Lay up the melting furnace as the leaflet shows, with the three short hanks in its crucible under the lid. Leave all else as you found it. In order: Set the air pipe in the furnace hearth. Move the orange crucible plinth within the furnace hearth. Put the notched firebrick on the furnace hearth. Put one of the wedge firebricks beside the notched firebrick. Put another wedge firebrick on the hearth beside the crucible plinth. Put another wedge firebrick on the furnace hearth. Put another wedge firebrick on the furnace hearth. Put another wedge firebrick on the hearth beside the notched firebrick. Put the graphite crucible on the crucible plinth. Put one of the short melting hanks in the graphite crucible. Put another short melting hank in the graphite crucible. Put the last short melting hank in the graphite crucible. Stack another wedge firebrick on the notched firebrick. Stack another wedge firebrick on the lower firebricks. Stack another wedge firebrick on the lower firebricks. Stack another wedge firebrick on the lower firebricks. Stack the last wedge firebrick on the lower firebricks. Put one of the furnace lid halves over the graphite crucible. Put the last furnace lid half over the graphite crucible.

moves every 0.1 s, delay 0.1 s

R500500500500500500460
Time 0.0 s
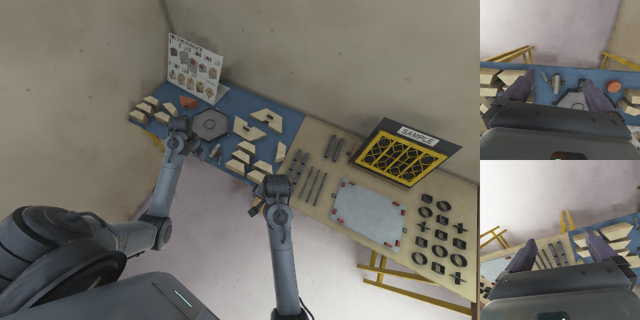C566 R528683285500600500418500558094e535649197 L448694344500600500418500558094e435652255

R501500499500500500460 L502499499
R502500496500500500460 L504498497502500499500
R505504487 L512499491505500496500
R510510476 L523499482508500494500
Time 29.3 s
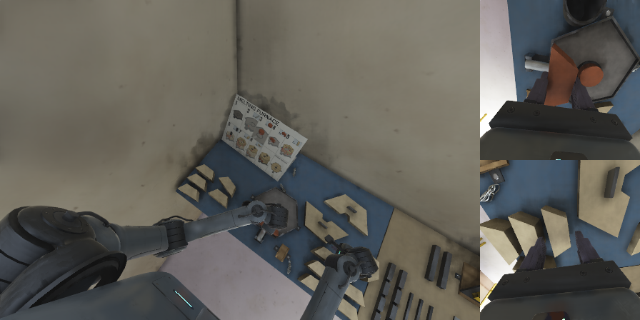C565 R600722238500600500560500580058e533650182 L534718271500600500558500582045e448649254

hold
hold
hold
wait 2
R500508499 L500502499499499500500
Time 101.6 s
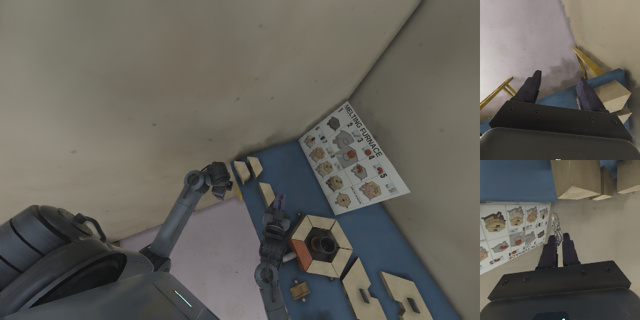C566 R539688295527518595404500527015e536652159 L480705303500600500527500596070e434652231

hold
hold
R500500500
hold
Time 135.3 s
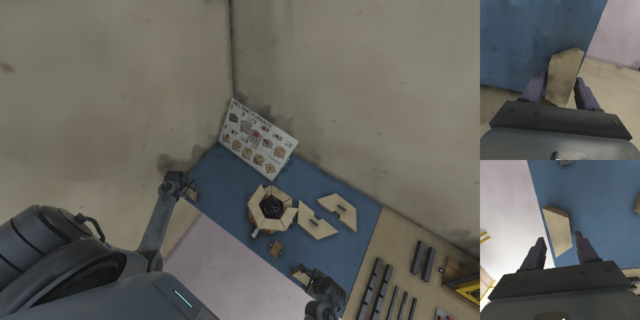C565 R574736214500600500554500584057e514648155 L428746314500600500448500414055e430652233

hold
hold
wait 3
L500499500
L502495500500501500500
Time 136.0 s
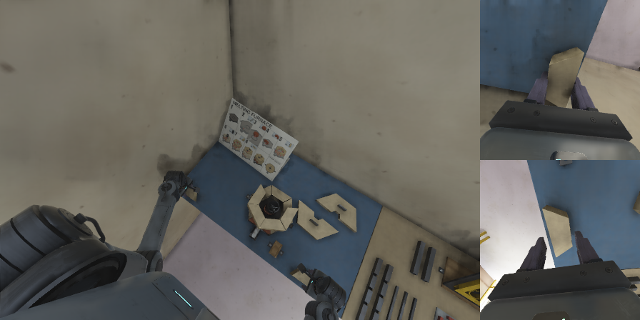C565 R574736214500600500554500584057e514648155 L428746314500600500448500414045e430652233

L508487500500505500500
L516479500500511500500
L529471500500520500500
L542466500500529500500
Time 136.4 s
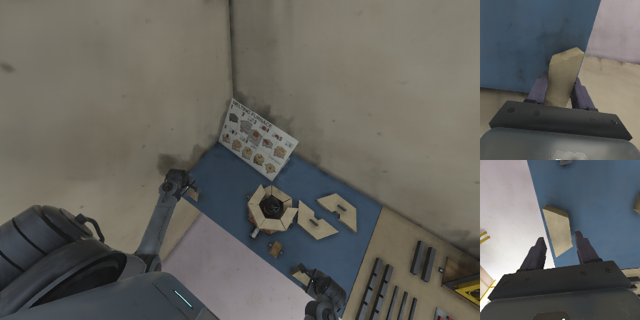C565 R574736214500600500554500584057e514648155 L436737314500600500434500425045e428651229

L551464500500535500500
L555463499499538500500
L557463500499539500500
L558464500500539499500
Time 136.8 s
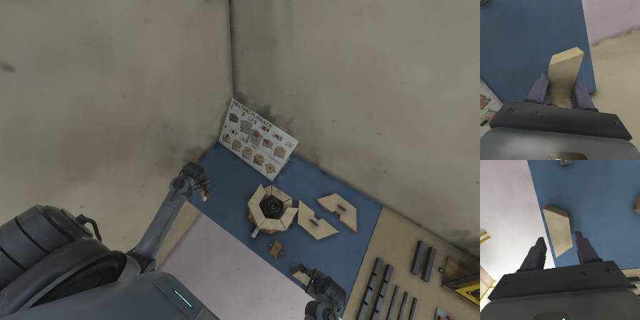C565 R574736214500600500554500584057e514648155 L459721314499600500404499472045e425652232

L558466500500540499500
L558469500500540500500
L558476501500539500500
L557485500499539500500
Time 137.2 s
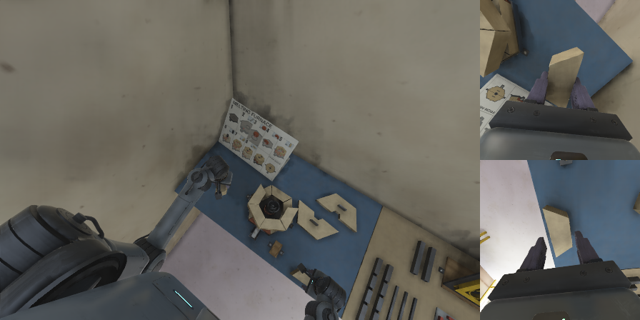C565 R574736214500600500554500584057e514648155 L485708314500600501405500532045e432653241

L558493499499539500500
L558497500500539499500
L557498500500539499500
L557499499500539500500
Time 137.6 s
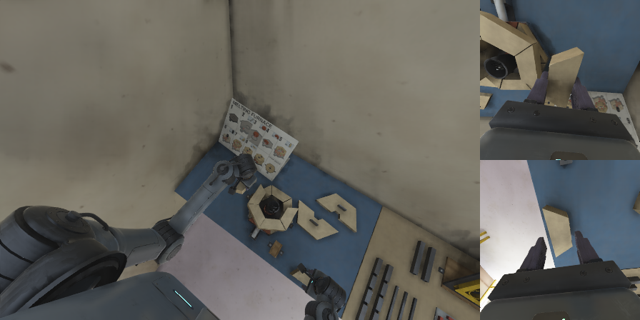C565 R574736214500600500554500584057e514648155 L510707313500600500441500580045e445652254

L557499499500539500500
L555499499500537499500
L548501499500532499500
L538503499500526499500e527482528
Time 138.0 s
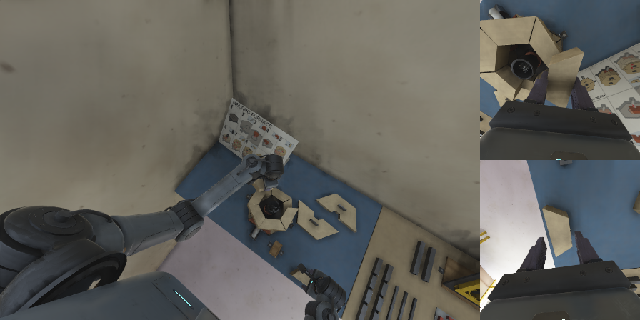C565 R574736214500600500554500584057e514648155 L534707313500600500493500600045e460645269

L523504500500516500500
L510504501500507500500
L503503499
L501501500
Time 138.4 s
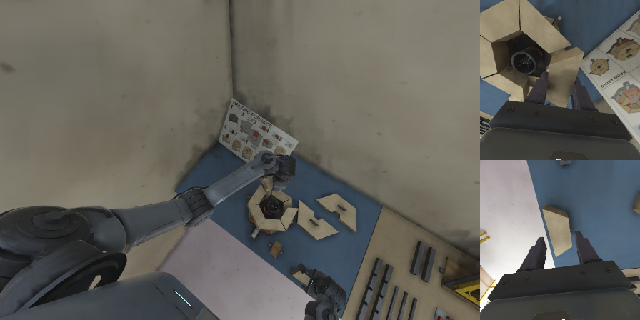C565 R574736214500600500554500584057e514648155 L540709313500600500509500600045e465641275

L501500500500500500500
hold
hold
hold
hold
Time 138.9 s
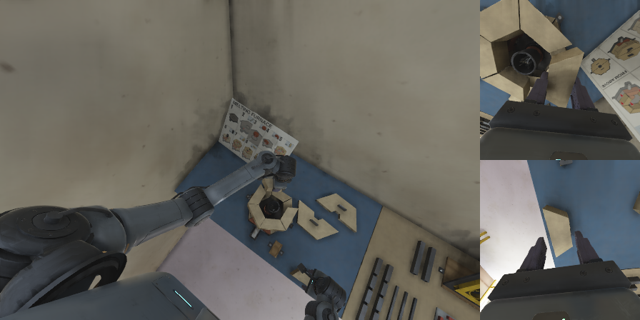C565 R574736214500600500554500584057e514648155 L541709313500600500509500600045e465641275

R500508500 L500504500
R501516500 L500509499500500499500
R501519500 L499512499
R500519500 L499515499
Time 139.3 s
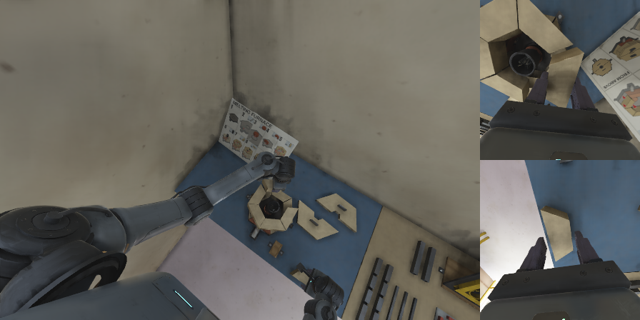C565 R574742214500600500554500584057e515649156 L541713312500600500509500600045e464641276

R500514500 L500518500
R500508501500500500476 L500519499
R500504500 L500517498
R500502499 L500515498
